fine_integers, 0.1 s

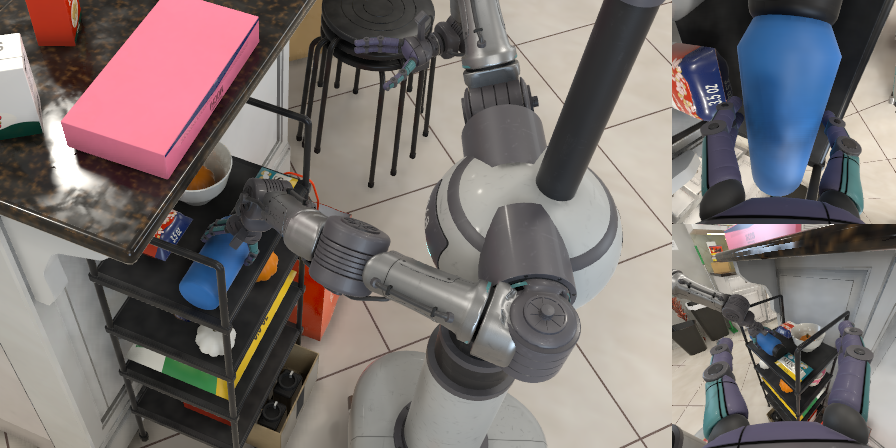R 188 -326 929, 90 44 -7, 44 -90 0, 83, tips 0 -50 96, 8 49 97, -8 49 97. L 407 -119 714, 38 -15 -91, -85 35 -40, 66, tips 0 38 99, 8 -40 99, -8 -40 99. Camera 297 669 1812, -4 -61 -79, -100 0 6
18752,-32645,92942,-20434,-4791,-19069,8320,0,-4983,9610,760,4898,9687,-760,4898,9687,40721,-11870,71401,-15974,23733,-4954,6640,0,3766,9903,760,-4005,9936,-760,-4004,9936

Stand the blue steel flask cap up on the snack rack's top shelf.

18747,-32636,92963,-20432,-4792,-19073,8320,0,-4982,9610,760,4898,9687,-760,4898,9687,41331,-12173,70097,-15945,23664,-5016,7582,0,4458,9638,760,-4262,9665,-760,-4262,9665
